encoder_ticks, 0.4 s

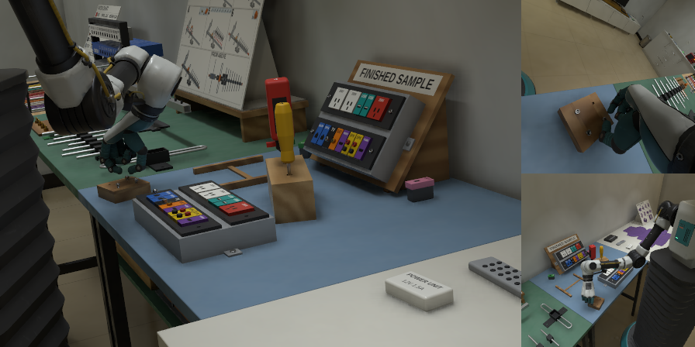R joints 23 4 77 39 -88 -71, 494 -162 34, 0 0 -100, 31 95 0, 6, tips 17 32 107, 18 62 108, 6 43 74, -10 40 66, -22 39 60. Torso joints 443. Base. Camera -1176 -692 455, 96 15 -25, 12 -99 -10
2309,2096,2923,2490,1049,1244,6,17,32,107,18,62,108,6,43,74,-10,40,66,-22,39,60,443,0,0,2048

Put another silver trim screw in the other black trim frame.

2313,2094,2890,2489,1071,1227,5,17,31,107,18,62,108,6,43,74,-10,40,65,-21,39,60,443,0,0,2048
